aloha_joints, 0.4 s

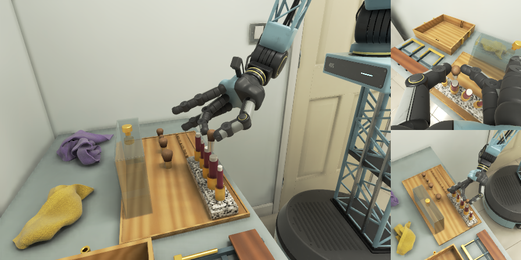R joints -45 42 -23 129 -29 -58 111, 666 379 200, 60 65 -47, 73 -68 0, 18, tips 0 -22 176, 30 115 165, 0 20 178, -30 111 167. Torso joints 574. Base. Camera 697 876 417, 2 -92 -40, -100 -1 -4
[-0.780, 0.733, -0.402, 2.257, -0.505, -1.018, 1.944, 0.12, 0.000, -0.022, 0.176, 0.030, 0.115, 0.165, 0.000, 0.020, 0.178, -0.030, 0.111, 0.167, 0.574, 0.000, 0.000, 0.000]

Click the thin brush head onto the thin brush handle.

[-0.882, 0.690, -0.374, 2.185, -0.410, -0.733, 1.987, 0.02, 0.000, -0.019, 0.175, 0.030, 0.117, 0.164, 0.000, 0.016, 0.176, -0.030, 0.111, 0.167, 0.573, 0.000, 0.000, 0.000]
